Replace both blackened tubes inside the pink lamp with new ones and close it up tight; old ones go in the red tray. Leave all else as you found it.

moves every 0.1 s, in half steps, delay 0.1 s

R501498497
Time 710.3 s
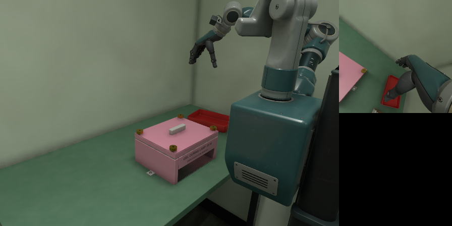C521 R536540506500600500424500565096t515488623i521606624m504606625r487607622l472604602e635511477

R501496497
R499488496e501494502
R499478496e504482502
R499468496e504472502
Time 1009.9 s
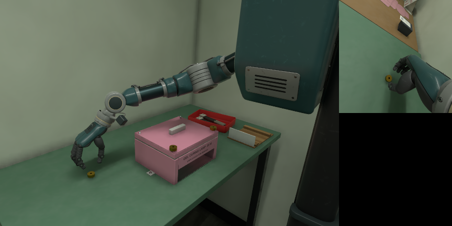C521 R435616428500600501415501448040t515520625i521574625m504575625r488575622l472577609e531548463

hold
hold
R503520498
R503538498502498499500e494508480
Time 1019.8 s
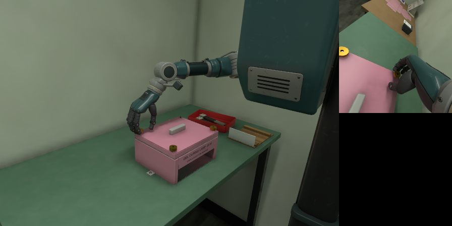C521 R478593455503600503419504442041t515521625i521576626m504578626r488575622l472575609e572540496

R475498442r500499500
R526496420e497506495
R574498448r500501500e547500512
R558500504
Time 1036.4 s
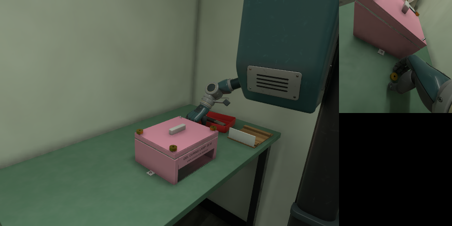C521 R536624508500600500417500444040t515520625i521575626m504574626r488575622l472577609e619539493

hold
Rt500504500i500497500m500497500r500497500l500496500
Rt500506500i500494500m500494500r500495500l500494500
Rr500495500l500494500
Rt500505500i500494500m500494500r500495500l500494500
Rt500505500i500494500m500494500r500495500l500494500
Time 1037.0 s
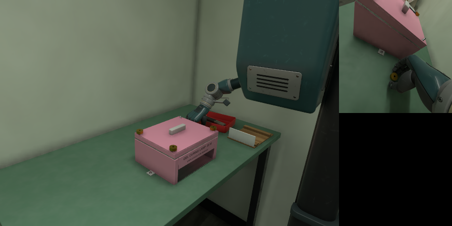C521 R536624508500600500417500444029t515525625i521569626m504569626r488570622l472571609e619539493

Rt500505500i500494500m500494500r500495500l501495500
Rt500505500i500494500m500494500r500495500l501495500
Rt500500499i500494500m500499500r500495500l500495500
Rt500504499i500498499m500498499r500493500l500494500
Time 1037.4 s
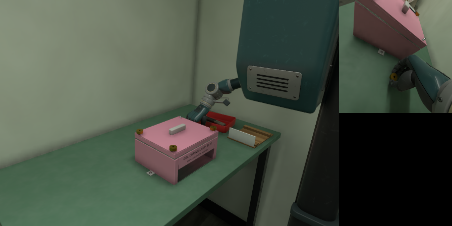C521 R536624508500600500417500444019t515528625i521563626m504563626r488564622l473564609e619539493

Rt500510497i500497498m500498498r500494500
Rt501515496i500496498m500497498
Rt501511497m500497499
Rm500496499
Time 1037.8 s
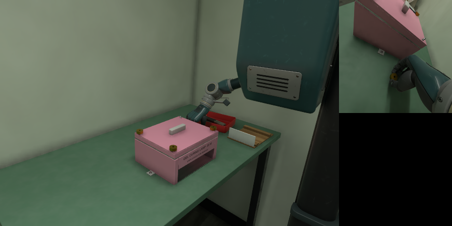C521 R536624508500600500417500444018t515531624i522563625m504564625r488557622l473559609e619539493

R501490497t500508498
R501480497500498500500m500495498
R498458497500496500500
R497438495500492500500
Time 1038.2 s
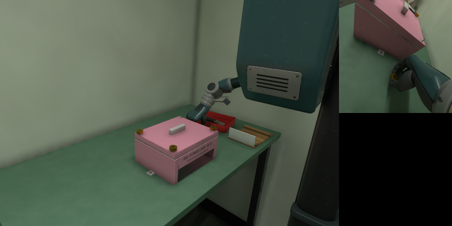C521 R536621508500600500418500443018t515530624i522563625m504564626r488557622l473559609e620537494

R490418492500486500500e505464514
R484404487500482500500
R475400481500474500500
R470406477500470500500t500510497i499494498
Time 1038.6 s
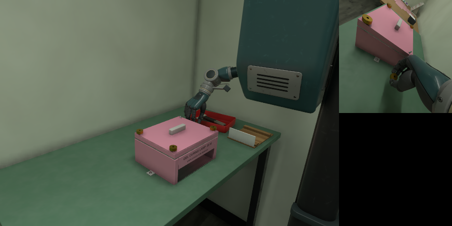C521 R533603506500600500425500434018t515530624i522562625m504564626r488557622l473559609e620530497

R462418472500466500500t501512497i499493498m501495498
R458430470499464498500
R458446470499464498500
R458460470500464500500
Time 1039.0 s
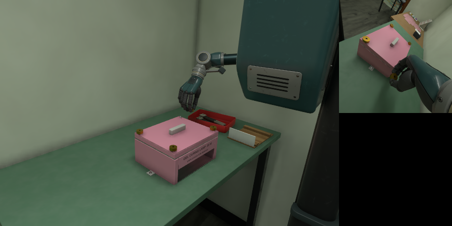C521 R525586501500600500444500417017t516531624i521562625m504564625r488557622l473559609e610530500

R461472471500464500500t500510497i499494498
R464482471500466500500t500508498i499495499
R469498475500466500500e443506505
R477512480500470500500m500496499
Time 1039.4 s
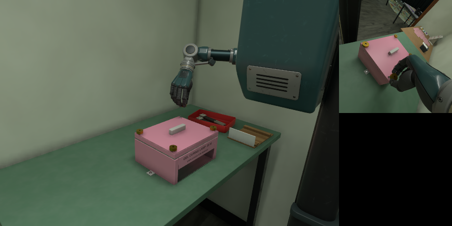C521 R517581495500600500468500405018t516530624i521563625m504564625r488557622l473559609e598532501

R487522487500480500500
R496526493
R501518497
R501506497503500501500
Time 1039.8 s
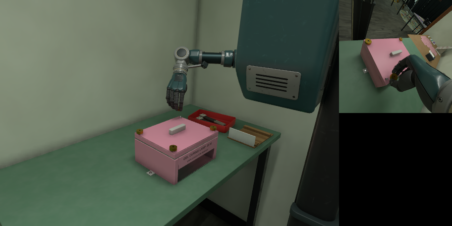C521 R514586494500600499480500402018t516530624i521562626m504564626r488557622l473559609e593534501

hold
R499498496500500500500
R502500496
R503502498498500501500
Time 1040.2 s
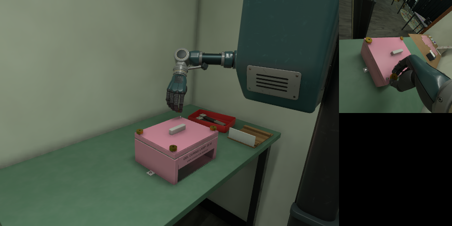C521 R514587493500600500480500402018t516530624i521562626m504564626r488557622l473559609e593534501

R506506498497500502500
R506508498496500501500
R504508499496500501500
R503508498
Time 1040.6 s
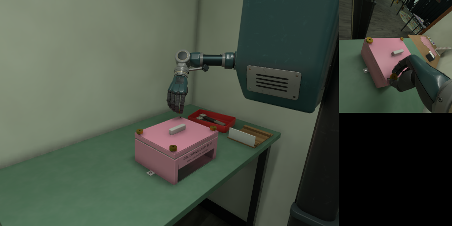C521 R515588494499600497480497402018t516530624i521562626m504564626r488557622l473559609e594535500

R503508498
R501508497
R501510497
R501510497
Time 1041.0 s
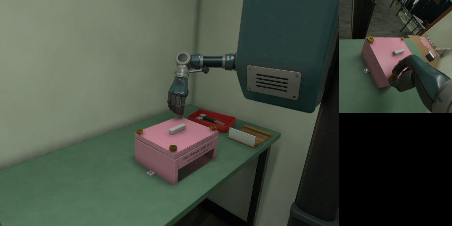C521 R515590494499600497480496402018t516530624i521562626m504564626r488557622l473559609e594536500

R501510497t499508498i500495498
R501510497
R501508497500506500500
R499504496499542498500
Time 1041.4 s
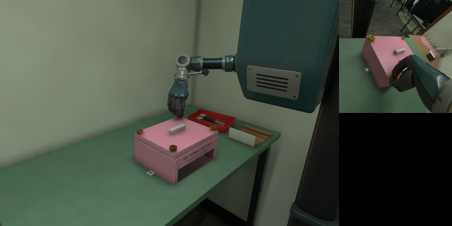C521 R516593494499600497480496402018t515530624i521562625m504563626r488557622l473559609e594537500

R499504496501582497500t500510497m500496498
R501502497501600497500t500512497i500495499e588482494
R499502498498596497500t500513496i500494498m500495498
R499502498497562499500t501512497
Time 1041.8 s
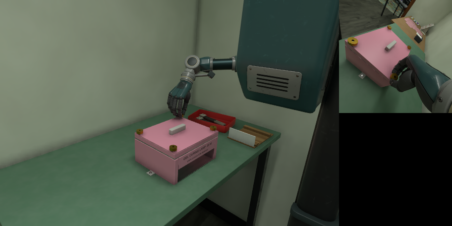C521 R516593494499600497436497423017t514530624i521562625m504564625r488557622l473559609e607535499

hold
hold
hold
Rt500509498i499495499m500495499
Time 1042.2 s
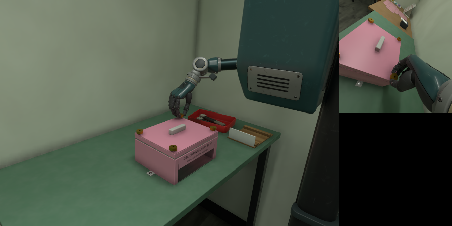C521 R515593494499600496418497443017t515531624i521562625m504564625r488557622l473559609e613533498

R501502502502500499500t500503500i500498500m500499500
R506502513508500494500t500499500i500501500m500501500r500501500l500501500
R510502525515500490500m500501500r500502500l500502500
R499502534513502491500t500497500i500500499m500501499r500503500l500503500
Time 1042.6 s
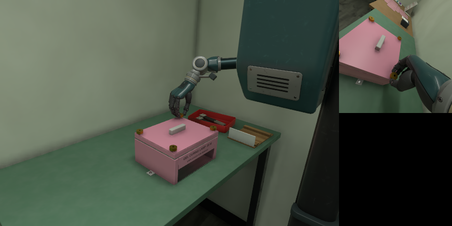C521 R516593496502600501418502442023t515530624i522570626m504567626r488558622l473560609e612533499

R487502531t500496500i499496499m500501499r500503500l500503500
R484502480t500494500i499496498m500505500r500507500l500507500
R493498425t500493500i499500499m500506500r500512500l500511500
R537496419t500494500i499504499r500512500l500512500
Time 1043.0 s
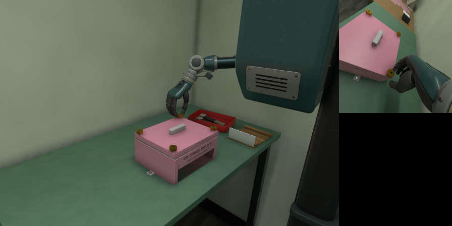C521 R513593493504600504418505444033t513522624i522569625m504570625r488566622l473568609e610534499

R576498456i499504500
R548498514
R494500555
R453500573e450514512
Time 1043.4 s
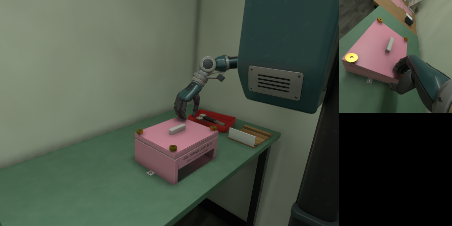C521 R522593491504600503418505443037t515521624i521573625m504574625r489581623l473575609e617531498

R443502562r499491499e443514512
R456500499r499497499
R483498432i500495500
R537494422i500499500r500501500
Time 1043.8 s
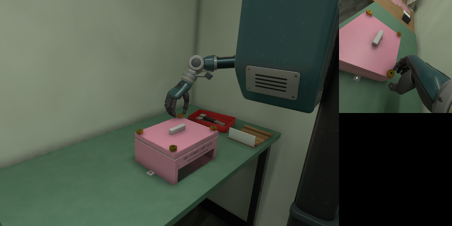C521 R513593495504600503418505443038t515520624i521573625m504573625r487572621l473575609e609533499

R577498457500500500500
R551500514
R494500555
R450500572
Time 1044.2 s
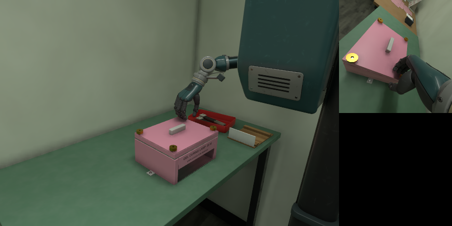C521 R522593491504600503418505442038t515520624i521573625m504573625r489581622l473575609e617530498

R441502564r499491499
R457500500
R484498434i500495500r500499500
R537496422i500499500e540484495
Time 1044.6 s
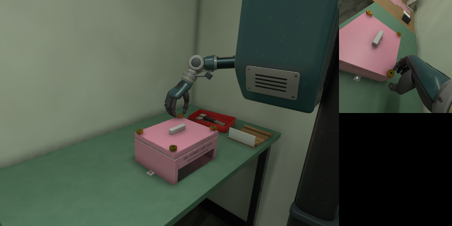C521 R513593493504600503418505443038t515520624i521573625m504573625r488573621l473575609e610534499

R577498457r500501500e574462491
R548498514e541474496
R494500555
R450500572
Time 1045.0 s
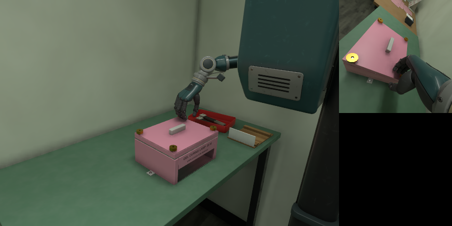C521 R523593490504600503418505443037t515520624i521573625m504573625r489579622l473575609e619529498

R441502564r499491499
R457500500m499493499r499496500
R483498435i499495500r500499500
R537496422i500499500
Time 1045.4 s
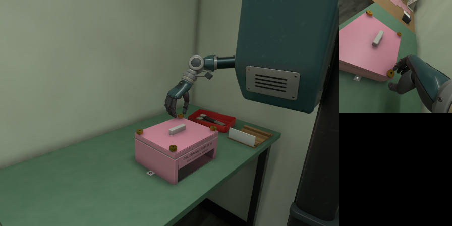C521 R513593493504600503418505443037t515520624i521573625m504572625r487573621l473575609e610533499

R575496457r500501500
R548498514m500501500
R494500555
R453502573
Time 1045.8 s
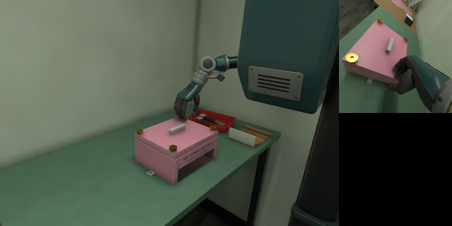C521 R522593491504600503418505443038t515520624i521573625m504574626r489581622l473575609e617530498

R441502564m500499500r499491499
R456502499m500492498r500497500e463510506
R481498433m500498499
R537496422
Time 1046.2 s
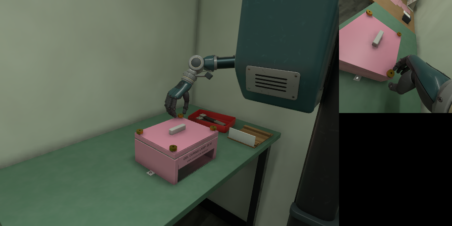C521 R513593493504600503418505443038t515520624i521573625m504572625r488573622l473575609e609533499

R577498457
R549498513
R492500556
R451502574
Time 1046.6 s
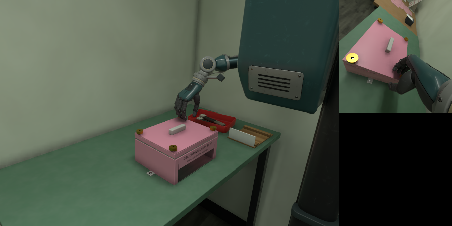C521 R522593491504600503418505442038t515520624i521573625m504573625r489581623l473575609e617530498

R441502564
R456500499m499493499
R484498434m500498500
R537496422e541482496
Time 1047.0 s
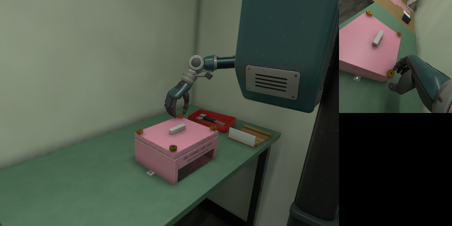C521 R513593492504600503418505443038t515520624i521573625m504573625r488573622l473575609e610534499

R576496459
R548498514
R492500556
R452502571
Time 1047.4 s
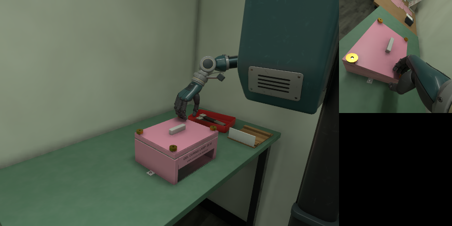C521 R522592491503600503418505443038t515520624i521573625m504573625r489580622l473575609e617530498

R441504566r499492499
R449502517m499493499
R467498465i499495500m500498500r499500500
R500498457499500506500i500499500r500501500
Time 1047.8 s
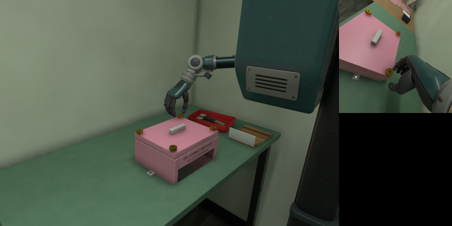C521 R512593496504600503418505443037t515520624i521573625m504572625r488572621l473575609e607534499

R527500482497500509500m500501500
R525502498t501501500
hold
hold
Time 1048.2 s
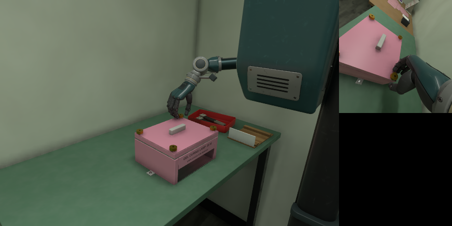C521 R516594494500600501418501443037t515520624i521573625m504573625r488573622l473575609e613533498

hold
hold
hold
R502500496
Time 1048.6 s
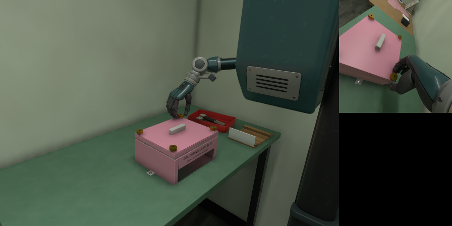C521 R515594494500600501418501443037t515520624i521573625m504573625r488573621l473575609e612533498

R502500496
hold
hold
R506498513502486496500
R509496528504472492500
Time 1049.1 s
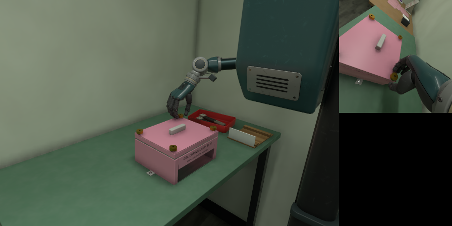C521 R515594494500600501418501443037t515520624i521573625m504573625r488573622l473575609e613533498

R490494531504466495500
R473498518503468498500
R483498468502478499500i499494499e473502503
R510498421
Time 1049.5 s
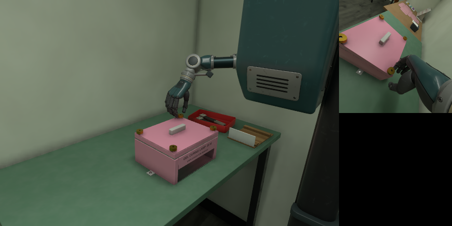C521 R513593499503600504434505425038t515520624i521574625m504573625r488573621l473575609e603534500

R557496435i500499500
R586498481500498500500
R542500530500486500500i500501500
R475502556500474500500
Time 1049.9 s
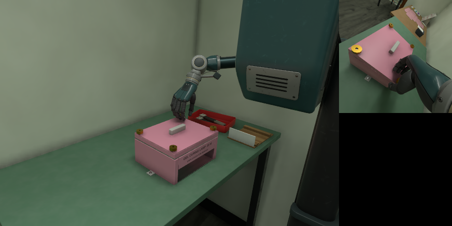C521 R525593490503600505437506422037t515520624i521572625m504573625r488573622l473575609e614531499

R426500555500468500500
R420498535500468500500r499492499
R464498479502480499500m499493499
R519498432502494499500i499495500m500498500r500499500e526494499
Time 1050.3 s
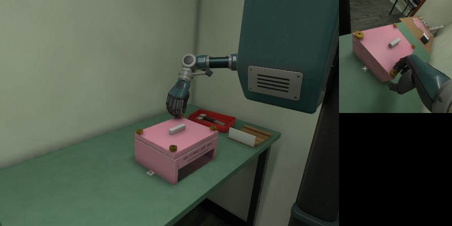C521 R512593498502600504457505410039t515520624i521575625m504574625r488573621l473575609e597536500

R573496451i500499500
R588498501500498500500r500501500
R530500538500486500500
R458500548500474500500
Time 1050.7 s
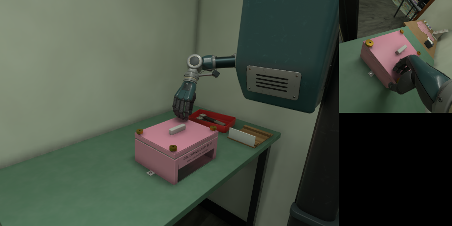C521 R526593492502600505459506409037t515520624i521573625m504573625r488573621l473575609e608532500

R414500534499468498500
R412500513502472499500r499493500
R468498471502484499500m499493498r499497500
R536496439i499496500m500498499
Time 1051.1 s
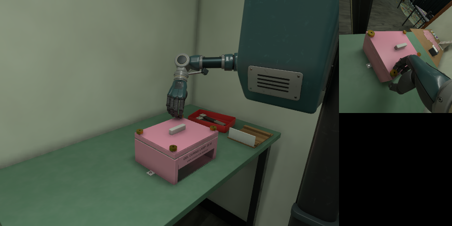C521 R511593497501600505480505402039t515520624i521575625m504573626r488574622l473575609e590536500

R583496469501500502500i500499500e580484501
R582496522m500501500e570472504
R519500543
R451502535
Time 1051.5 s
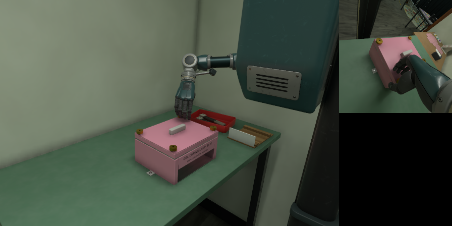C521 R526593495501600506480506402037t515520624i521573625m504573625r487573622l473575609e603533501

R413500518
R414502505
R469500468m499492499
R536498439i499495500m500498500
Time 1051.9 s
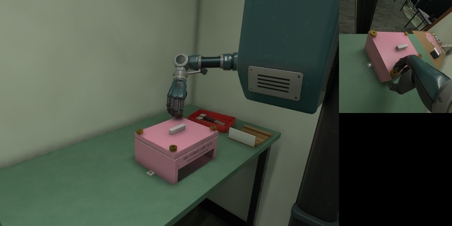C521 R511593497501600505481505402039t515520624i521575625m504574625r487573622l473575609e590536500

R583496469i500499500
R584496521
R521500542
R451502535
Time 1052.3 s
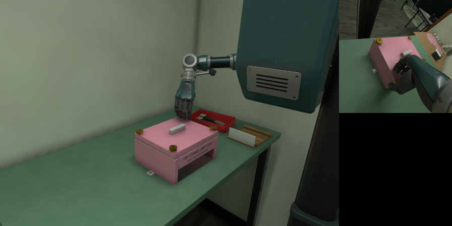C521 R525593494501600506480506402037t515520624i521573625m504573625r487573622l473575609e604534500

R413500518e414510505
R414502505
R469500468m499492499
R534498439m500498500
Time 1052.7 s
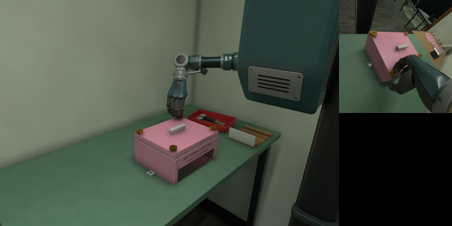C521 R511593497501600505481505402039t515520624i522575626m504574625r487573622l473575609e590536500

R581494470
R584496521
R521500542
R450502534
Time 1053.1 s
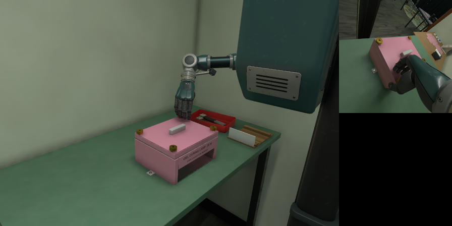C521 R526593495501600506480506402037t515520624i521573625m504573625r487573622l473575609e603534500

R412500516
R414504505e421508500
R453502476m499492498
R501498451500502500500m499498499
